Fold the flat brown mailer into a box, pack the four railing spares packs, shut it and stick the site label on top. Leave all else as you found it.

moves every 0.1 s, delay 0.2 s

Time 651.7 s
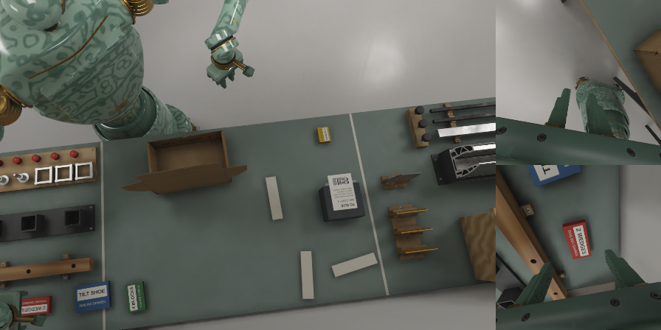C576 R335770208474596498511501401080e308716268 L482760383500600500432500427026e492712455

R491536500
R493531500500500499494
R495523499
R497516500
R498508500
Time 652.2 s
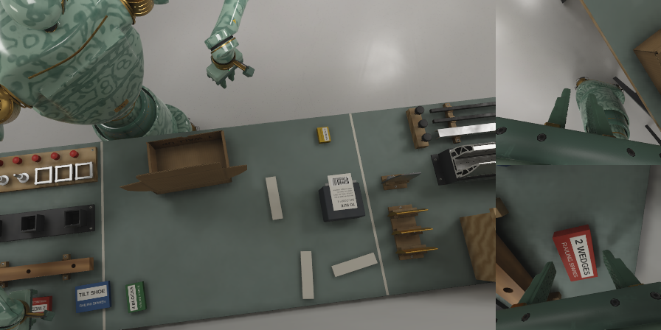C576 R330789207474597498510501401074e308722269 L482759383500600500432500427026e492712455

hold
hold
R500499501500501500473
hold
hold
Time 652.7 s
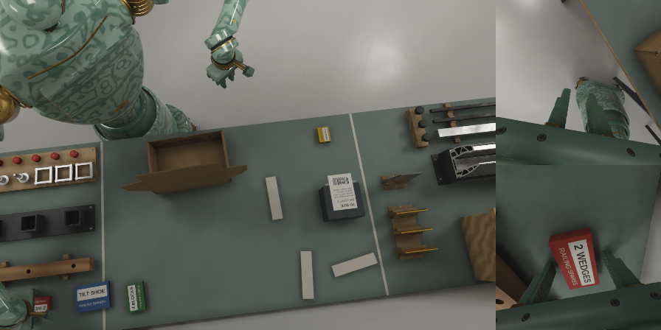C576 R330791207474597498510501400054e308723269 L482759383500600500432500427026e492712455

R500499500
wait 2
R500496500
R500480500
R499464501
R499457501
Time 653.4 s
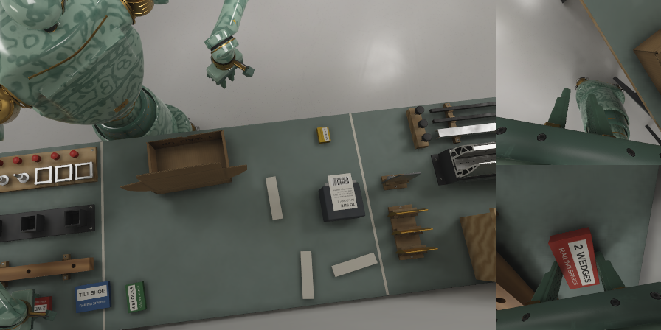C576 R330787207474597498510501400049e307721269 L482760383500600500432500427026e492712455

R499456501
R500457501500499500500e497483499
R500461500
R500475500
R500492501 L500500500
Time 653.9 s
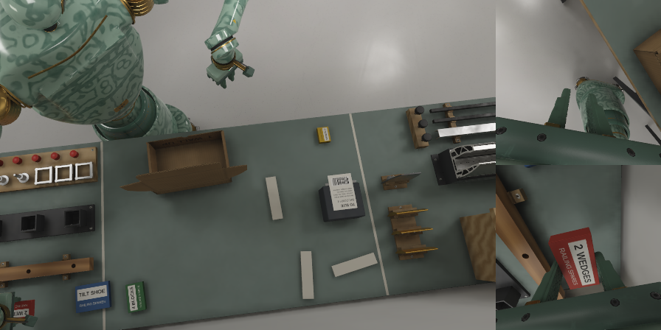C576 R330764207475597497510500401049e304713269 L482759383500600500432500427026e492712455

hold
hold
R511492519
R523484538
R525481545
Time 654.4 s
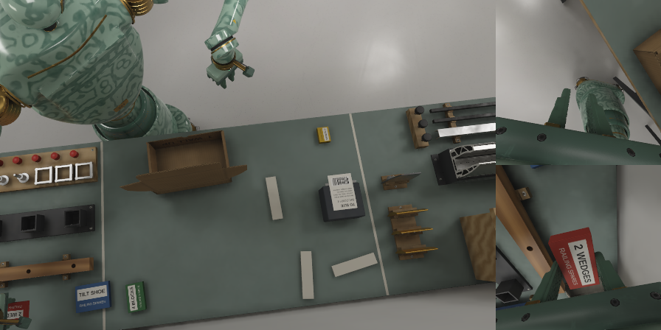C576 R332761210475597498510500401049e303712270 L482760383500600500432500427026e492712455

R525482545
R526483545501499501500
R526482545
R526482546
R526482545
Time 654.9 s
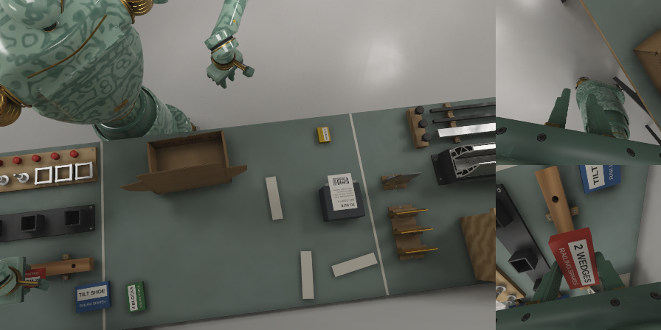C576 R346751235474596496512499401049e298708272 L482760383500600500432500427026e492712455

R527482545501499500500e509484495
R527482545e514478494
R526482545e517476494
R526483546e520472495 Le500498500
R527484546501499500500e525469496
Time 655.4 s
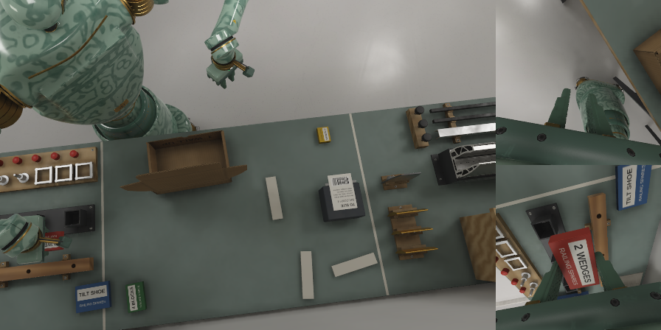C576 R361741259474596496513499401049e305698269 L483759383500600500432500427026e492712455

R528486545e528469497
R529489546
R531492546
R532494545
R532496545501499499500
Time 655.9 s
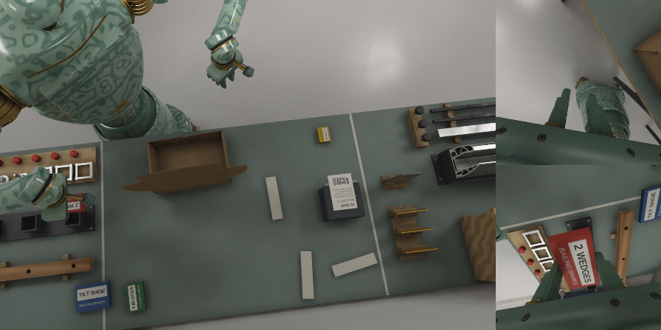C576 R377735284474596496514499401049e322683267 L483760383500600500432500427026e492711455

R533499544
R535503542
R538508539501499500500
R540513536e554505510
R542519530
